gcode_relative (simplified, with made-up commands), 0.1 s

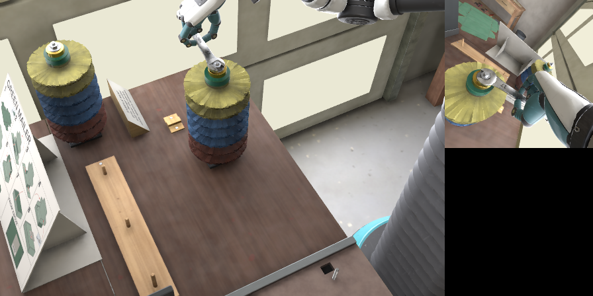R 548 -527 316, 8 2 -100, 100 2 8, 4, tips 18 34 106, 18 60 108, 7 45 63, -10 43 56, -22 42 51. Base. Camera 932 380 1242, -26 -53 -81, -90 44 0

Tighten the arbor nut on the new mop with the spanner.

G91 G1 X-4.4 Y0.0 Z-0.4 A0.0 B0.0 C-2.0 S0.0
